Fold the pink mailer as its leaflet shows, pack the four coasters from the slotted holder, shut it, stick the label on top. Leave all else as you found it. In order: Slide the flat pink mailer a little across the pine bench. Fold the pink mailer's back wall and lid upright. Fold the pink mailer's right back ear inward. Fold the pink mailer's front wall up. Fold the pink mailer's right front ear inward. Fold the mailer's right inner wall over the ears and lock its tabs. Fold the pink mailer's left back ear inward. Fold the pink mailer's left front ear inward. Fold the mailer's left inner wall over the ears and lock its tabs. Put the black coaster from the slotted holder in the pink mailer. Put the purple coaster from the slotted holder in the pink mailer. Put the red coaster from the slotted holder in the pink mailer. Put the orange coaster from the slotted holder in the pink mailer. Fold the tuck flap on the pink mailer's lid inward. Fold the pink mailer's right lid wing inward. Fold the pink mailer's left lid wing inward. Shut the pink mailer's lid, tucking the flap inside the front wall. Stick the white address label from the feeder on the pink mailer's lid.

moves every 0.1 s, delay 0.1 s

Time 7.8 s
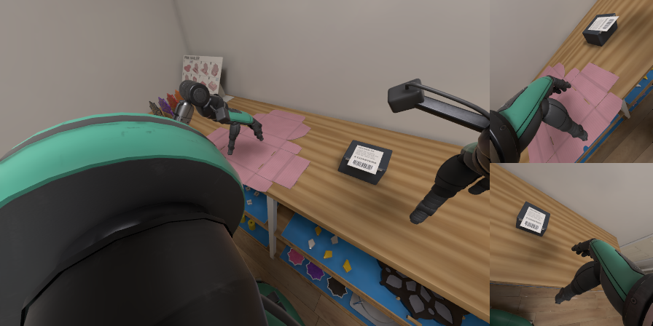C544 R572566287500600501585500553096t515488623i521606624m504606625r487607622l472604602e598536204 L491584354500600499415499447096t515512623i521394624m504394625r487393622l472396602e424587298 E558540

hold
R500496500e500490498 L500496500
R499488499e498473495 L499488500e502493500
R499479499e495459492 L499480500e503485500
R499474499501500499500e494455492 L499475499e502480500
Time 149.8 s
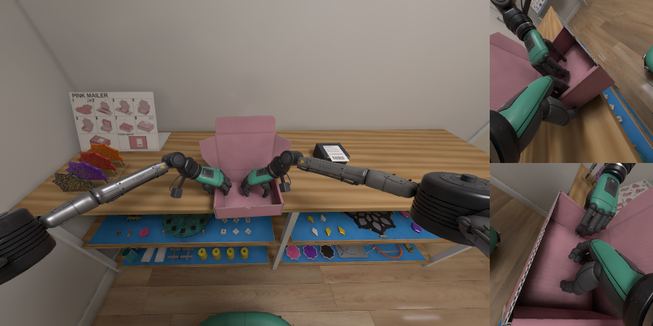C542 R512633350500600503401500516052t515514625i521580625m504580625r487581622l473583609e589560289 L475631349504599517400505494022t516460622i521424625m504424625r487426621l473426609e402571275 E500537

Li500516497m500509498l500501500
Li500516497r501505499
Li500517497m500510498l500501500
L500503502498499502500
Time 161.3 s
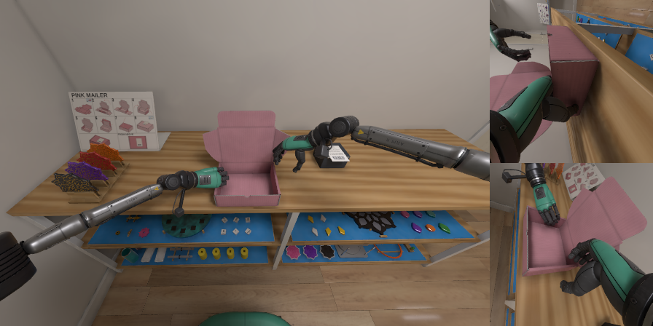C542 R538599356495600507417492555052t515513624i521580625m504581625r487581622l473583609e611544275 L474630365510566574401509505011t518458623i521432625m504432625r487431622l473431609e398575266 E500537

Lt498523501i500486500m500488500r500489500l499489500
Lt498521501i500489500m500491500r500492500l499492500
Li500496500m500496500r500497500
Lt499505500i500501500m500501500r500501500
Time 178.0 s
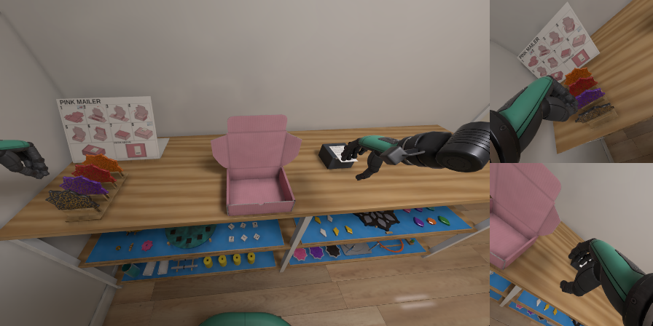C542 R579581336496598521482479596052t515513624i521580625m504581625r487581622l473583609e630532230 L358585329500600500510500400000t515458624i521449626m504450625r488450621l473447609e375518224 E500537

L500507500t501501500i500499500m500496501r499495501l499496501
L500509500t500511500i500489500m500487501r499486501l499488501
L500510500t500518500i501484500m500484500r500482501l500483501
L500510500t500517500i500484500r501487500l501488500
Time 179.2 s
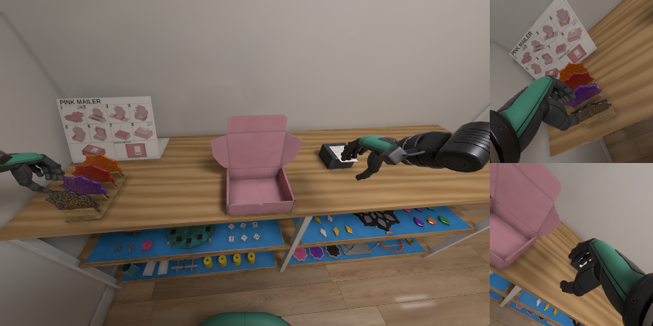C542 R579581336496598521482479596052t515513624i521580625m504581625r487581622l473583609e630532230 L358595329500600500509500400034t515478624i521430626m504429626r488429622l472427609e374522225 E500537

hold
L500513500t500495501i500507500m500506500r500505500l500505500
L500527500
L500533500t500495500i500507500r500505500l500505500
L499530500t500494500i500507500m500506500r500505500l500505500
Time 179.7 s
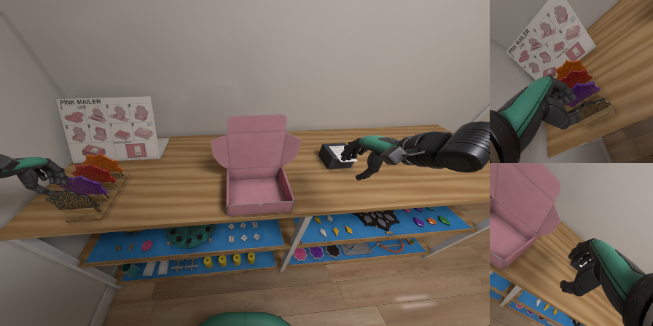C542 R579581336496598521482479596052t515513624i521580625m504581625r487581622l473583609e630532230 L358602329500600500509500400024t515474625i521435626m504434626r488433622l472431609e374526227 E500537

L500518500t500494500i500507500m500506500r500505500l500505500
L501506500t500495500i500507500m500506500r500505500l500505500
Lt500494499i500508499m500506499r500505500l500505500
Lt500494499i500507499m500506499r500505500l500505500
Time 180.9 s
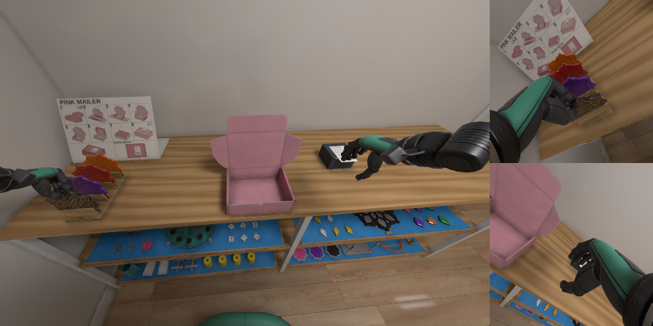C542 R579581336496598521482479596052t515513624i521580625m504581625r487581622l473583609e630532230 L359609329500600500509500400001t515464624i520448626m504447625r487448623l472449609e373528228 E500537

hold
L499500499
L499498498
L500492498
L500486499
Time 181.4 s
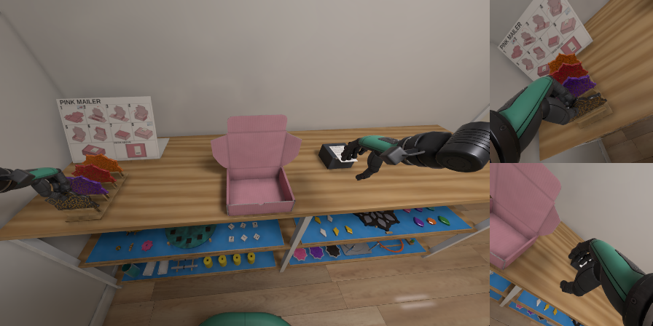C542 R579581336496598521482479596052t515513624i521580625m504581625r487581622l473583609e630532230 L358609329500600500508500400001t515464624i520448626m504447625r488448623l472450609e373527228 E500537

L500481500
L500476499
L500470499
L501466500500499500500
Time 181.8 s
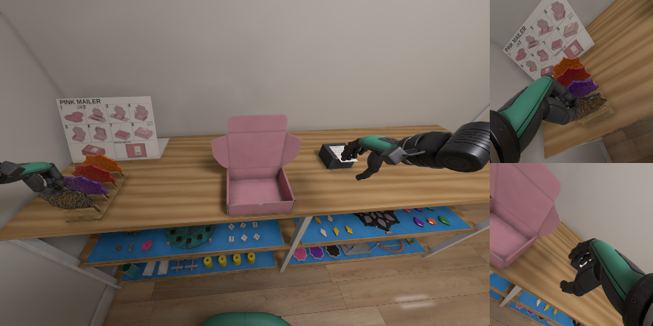C542 R579581336496598521482479596052t515513624i521580625m504581625r487581622l473583609e630532230 L358600328500600500509500400001t515464624i520448626m504447625r488448623l472451609e374522225 E500537

L501464500
L500467499t502470486i499521490r500504498
L500479500
hold
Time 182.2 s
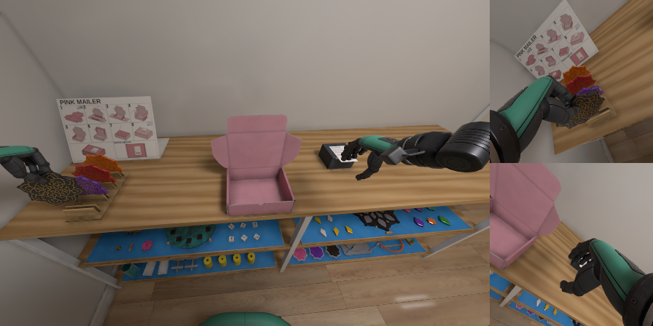C542 R579581336496598521482479596052t515513624i521580625m504581625r487581622l473583609e630532230 L358587328500600500509500400001t517462624i520446626m504448624r488451621l473451609e375519223 E500537

hold
L500500500
L504499500500501500500
L524499502500508500500t500471486r501504498
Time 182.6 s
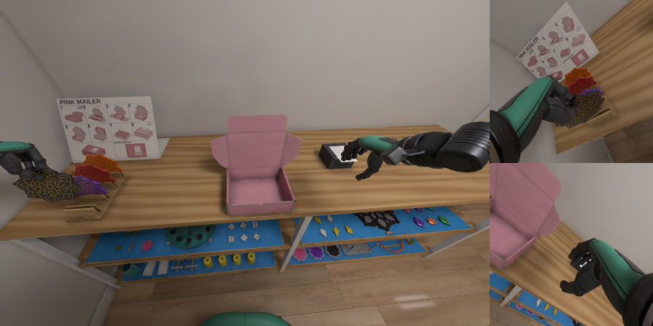C542 R579581336496598521482479596052t515513624i521580625m504581625r487581622l473583609e630532230 L359586328500600500509500400001t517462624i520446626m504448624r487451622l473451609e375518223 E500537

L545500505500514500500
L555500508500516500500
L556500509500514500500
L556500510500513500500e497512510
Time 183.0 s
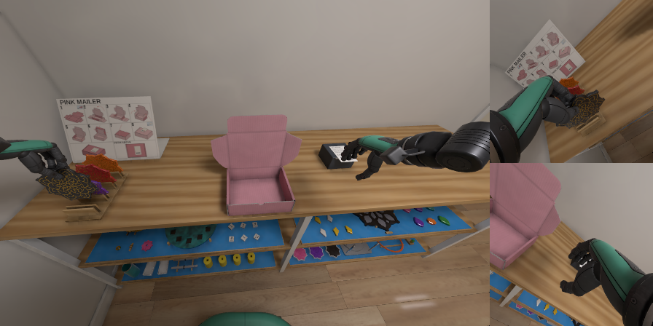C542 R579581336496598521482479596052t515513624i521580625m504581625r487581622l473583609e630532230 L377585331500600500490500401001t516463624i520446626m504448624r487451622l473451609e375521225 E500537

L556500511500513500500e497517516
L556500511500513499500e496531518
L556502511499512499500
L556499512500512499500
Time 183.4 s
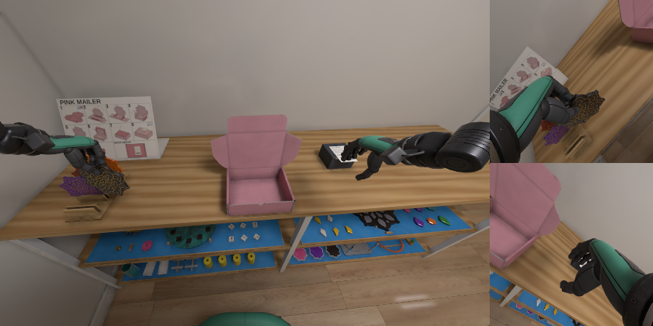C542 R579581336496598520482479596052t515513624i521580625m504581625r487581622l473583609e630532230 L401586335500600500471500404001t516463624i520446626m504448624r487451622l473451609e373534232 E500537

L555501510500512499500
L556499510500513500500
L556499510500513500500
L557499509499514500500t499471486
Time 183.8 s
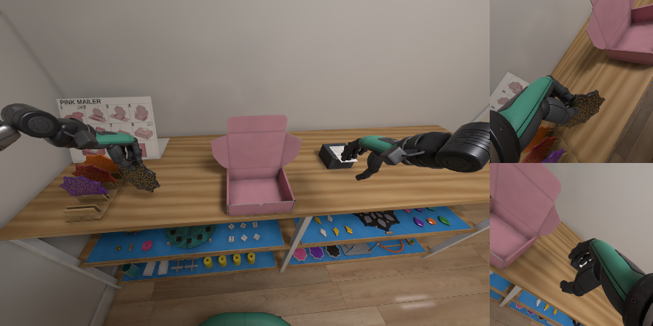C542 R579581336496598521482479596052t515513624i521580625m504581625r487581622l473583609e630532230 L422586339500600500456500410001t516463624i520446626m504448624r487451622l473451609e376552242 E500537

L557499508499516501500
L556499508499517501500
L556498507499518501500
L556498506499518501500
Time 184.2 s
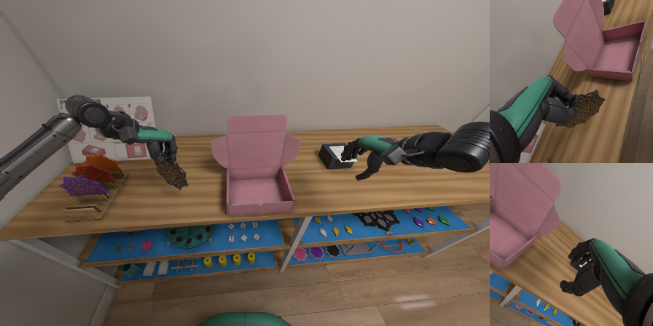C542 R579581336496598521482479596052t515513624i521580625m504581625r487581622l473583609e630532230 L449585343498600498434498425001t516463624i520446626m504448625r487450622l473451609e390566264 E500537

L556498506498518501500
L555500507498518502500
L552501506499519502500
L549503505500519502500
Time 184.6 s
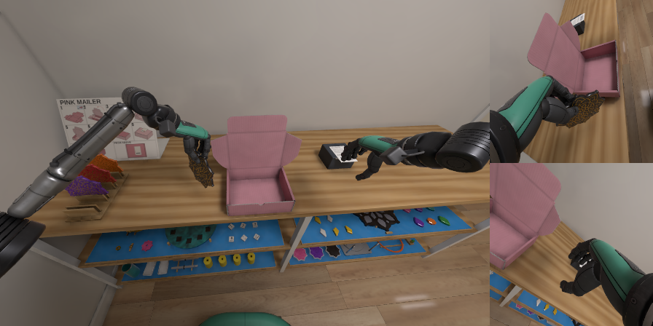C542 R579581336496598521482479596052t515513624i521580625m504581625r487581622l473583609e630532230 L473585346495600496416494446001t516463624i520446626m504448625r487450622l473451609e406568279 E500537

L546503505500519503500
L545504505499519503500t498471486i499522489
L544505505499519503500
L543510505499519503500
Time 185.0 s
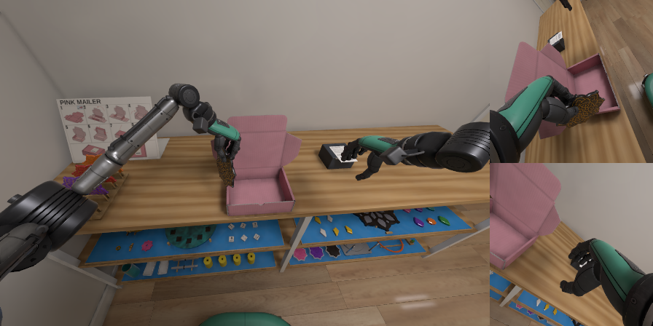C542 R579581336496598521482479596052t515513624i521580625m504581625r487581622l473583609e630532230 L493587348489599497405489472001t516463624i520446626m504448625r487450622l473451609e423565290 E500537

L538518504500518504500
L524534503500514505500
L510547502500509506500
L502544501500504504500
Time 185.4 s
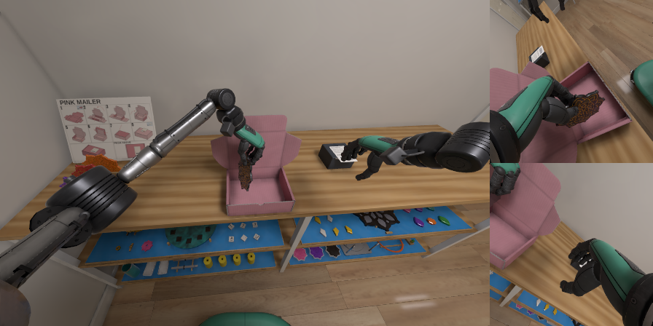C542 R579582336496598521482479596052t515513624i521580625m504581625r487581622l473583609e629532230 L506598350482598499402482496001t515463624i520446626m504448625r487450622l473451609e436565293 E500537

L500532500500502501500e501508497
L499517499
L499506499501500500500
hold
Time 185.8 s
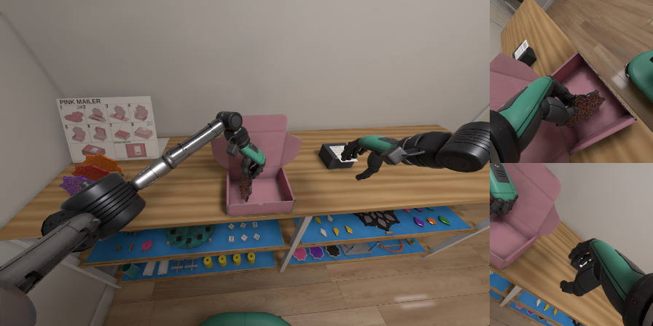C542 R579581336496598520482479596052t515513624i521580625m504581625r487581622l473583609e630532230 L506610350480598499402480499001t515463624i520446626m504448625r487450622l473451609e436568292 E500537

L500499500t498472487m501505498
Lt498478491i500517492m501503498r501503498
L503499502500498500500t499492498i500506498m500501499r500501499
L506499503500496500500t500500499i498499500m499500500r500500499l500499500
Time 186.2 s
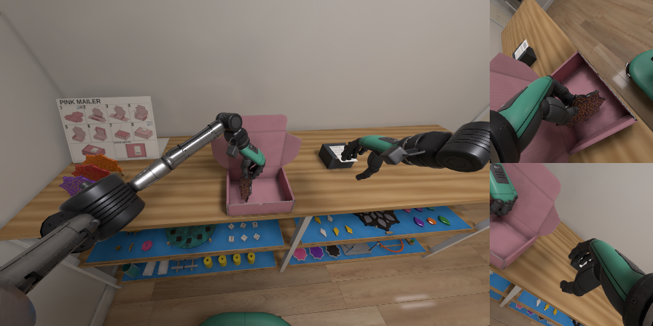C542 R579581336496598521482479596052t515513624i521580625m504581625r487581622l473583609e630532230 L506610350480598500402480498002t515464624i525448625m504447625r487448622l473451609e437568292 E500537

L509500503t500499499i495496501m499499500r500500499
L512501501500498500500t500500499i498497500m500498500r500499500l500497500
L515503501t500501500i499498500m500497500r500497500l500497500
L517505502500499500500t500505500i499491500m500493500r500493500l499494500
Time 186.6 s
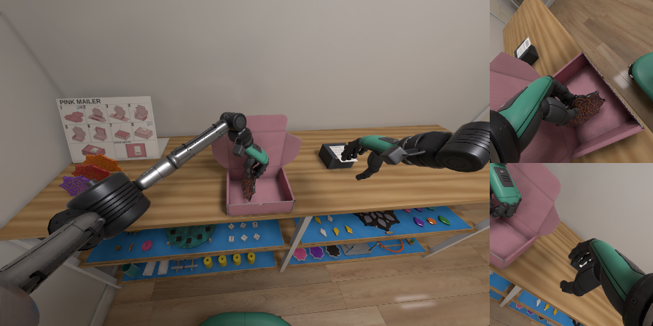C542 R579581336496598521482479596052t515513624i521580625m504581625r487581622l473583609e630532230 L510610351479598499402479495006t515465624i520444626m503446625r487448621l473450608e440567293 E500537

L519509501500499500500t500510500i500487499m500488500r500484500l500483501
L519513501t500514500i501486499m500485500r500481500l499479501
L518516501500499501500t500517500i501485499m501484500r500480500l500481501
L515518501500498502500t500518500i501484500m501482500r501487500l500482500
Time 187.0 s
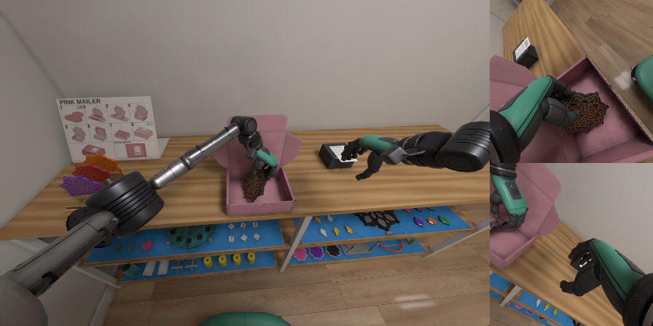C542 R579581336496598521482479596052t515513624i521580625m504581625r487581622l473583609e630532230 L519615352479598498402479493031t515476624i520430625m503432625r487430622l472431610e450567293 E500537

L512519501501499502500t500512500i501487500r500487500l501487500
L509519501501500502500m500492500r500492500e514497499
L507518501r500493500l501495499e510495501
L505516501r500496500e507496501
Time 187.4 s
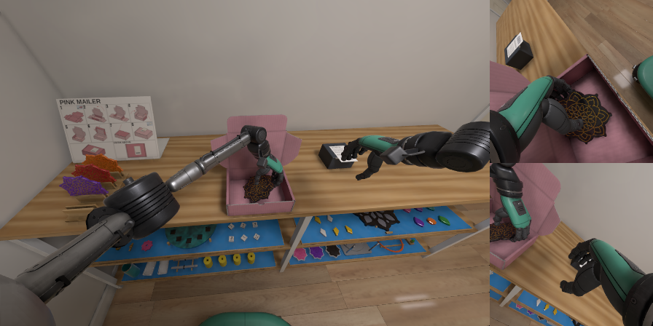C542 R579581336496598521482479596052t515513624i521580625m504581625r487581622l473583609e630532230 L524623352476597498403476492060t515491624i521416625m504416625r487415622l472415610e456566293 E500537

L503515500e505499500
L503510500r500501500e504499500
L503508500m500499500r500502500e502498499
L503505500500500498500m500499501
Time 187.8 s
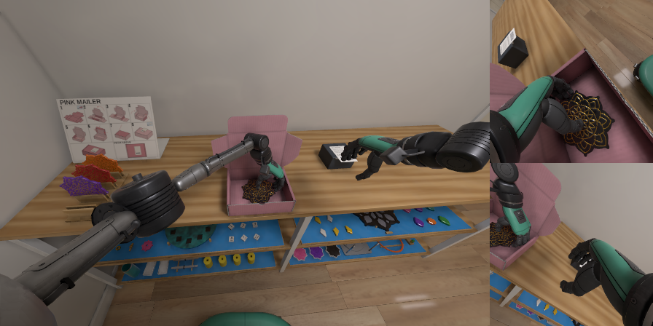C542 R579581336496598520482479596052t515513624i521580625m504581625r487581622l473583609e630532230 L525629352476597498403476492061t515491624i521415625m504416625r487413622l473413609e458565293 E500537

L502503501500500496500
L502502500501500496500
L501500500m500499500e495499501
L501499500500500499500
